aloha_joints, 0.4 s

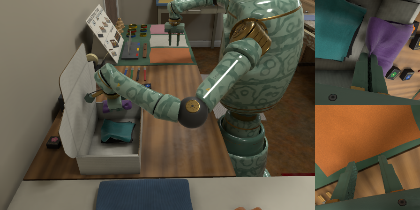R joints 94 77 -91 119 116 -102 -15, 418 -368 113, 0 -1 -100, -100 1 0, 35. L joints 53 52 -35 88 118 -105 77, 540 311 92, 10 -45 -89, 35 -82 46, 3. Torso joints 267. Base. Camera 224 1051 648, 17 -81 -57, -98 -20 0
[0.925, 0.905, -0.604, 1.540, 2.066, -1.841, 1.336, 0.02, 1.639, 1.335, -1.588, 2.074, 2.027, -1.777, -0.260, 0.32, 0.267, 0.000, 0.000, 0.000]

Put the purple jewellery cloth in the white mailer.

[0.825, 0.905, -0.538, 1.464, 2.077, -1.762, 1.167, 0.00, 1.639, 1.335, -1.588, 2.073, 2.027, -1.777, -0.261, 0.32, 0.267, 0.000, 0.000, 0.000]
